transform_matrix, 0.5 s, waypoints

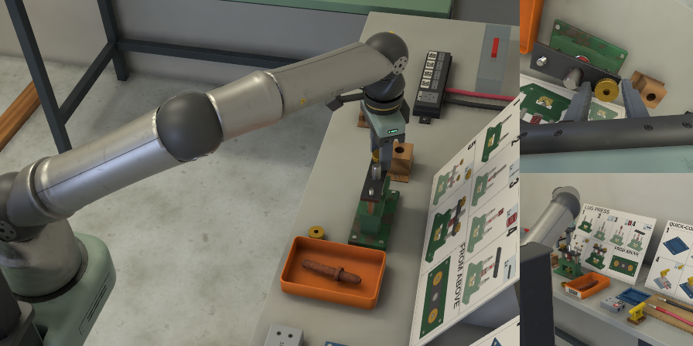R 366 -554 133, 0 0 -100, 87 48 0, 39. Base. Camera -672 -725 1132, 66 26 -70, 29 -95 -8
matrix: -0.484 0.875 -0.001 0.366 0.875 0.484 -0.001 -0.554 0.000 -0.002 -1.000 0.133; gripper: 0.039
base: 0.000 0.000 0.000

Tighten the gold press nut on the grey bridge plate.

matrix: 0.547 0.837 0.000 0.366 0.837 -0.547 0.000 -0.554 0.000 0.000 -1.000 0.133; gripper: 0.000
